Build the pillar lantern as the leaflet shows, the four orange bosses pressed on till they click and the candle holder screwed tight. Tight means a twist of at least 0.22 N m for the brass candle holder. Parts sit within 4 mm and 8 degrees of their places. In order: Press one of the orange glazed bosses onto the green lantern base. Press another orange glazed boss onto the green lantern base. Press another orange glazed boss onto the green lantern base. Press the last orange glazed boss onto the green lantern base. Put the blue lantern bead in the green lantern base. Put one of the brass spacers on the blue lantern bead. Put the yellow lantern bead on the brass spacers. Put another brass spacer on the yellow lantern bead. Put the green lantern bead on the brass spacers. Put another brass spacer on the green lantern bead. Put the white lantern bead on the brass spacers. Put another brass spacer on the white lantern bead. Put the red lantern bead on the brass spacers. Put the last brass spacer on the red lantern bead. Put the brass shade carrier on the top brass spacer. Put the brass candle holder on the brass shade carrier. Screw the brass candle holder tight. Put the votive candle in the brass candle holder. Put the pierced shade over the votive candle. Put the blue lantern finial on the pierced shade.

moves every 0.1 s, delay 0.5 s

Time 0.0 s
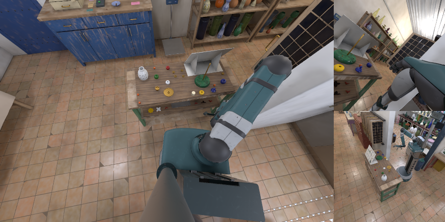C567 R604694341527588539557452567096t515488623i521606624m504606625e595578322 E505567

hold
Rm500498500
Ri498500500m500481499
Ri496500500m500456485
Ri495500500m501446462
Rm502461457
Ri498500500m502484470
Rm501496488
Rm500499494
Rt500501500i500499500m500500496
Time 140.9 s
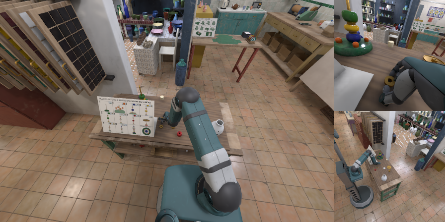C552 R492710392451587512525500597018t517523606i517569608m506544574e522583330 E507552

Ri501493497m500500497
R500499500t500506498m500500497
R500493500t500503499i501495498m500500497
R501484500t500502499m500500497
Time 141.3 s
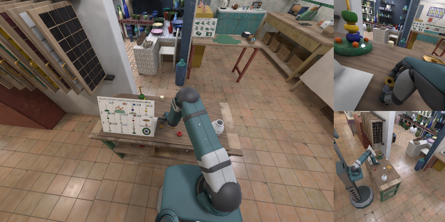C552 R492710392452587512525500597015t517524607i518565608m506544574e522583330 E507552

R505471501501501501500m500500497
R507461503501502501500m500500497
R505453508500503501500
R501450512499502501500
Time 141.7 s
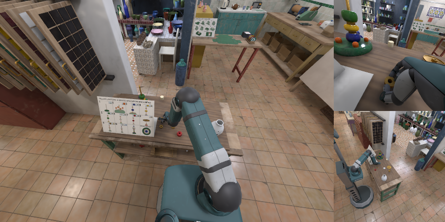C552 R492710392452587512525500597014t517526606i517565608m506544571e523583330 E507552

R498450514498502501500
R495452516498501501500
R485456520499499500500
R475461523499497500500
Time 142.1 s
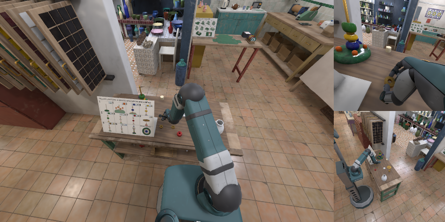C552 R494699392451586514527499596014t517526607i518566608m506544567e525574325 E507552

R468465525500496499500
R466466526500495499500t500502499m500501499
R464468526501495499500t500503499i501494498m500501498
R464470526501495500500t500504498i501493497
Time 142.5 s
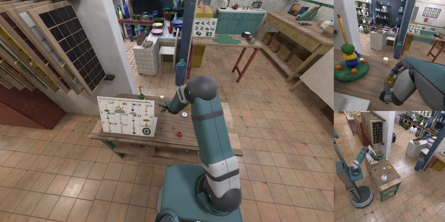C552 R493678398450585514530502595014t517526607i518566608m506544566e529560316 E507552

R462471526501495500500t500505498i501492497
R462471526501495500500m500500499
R463473525501496500500t500506497i501491496
R467477523501496500500
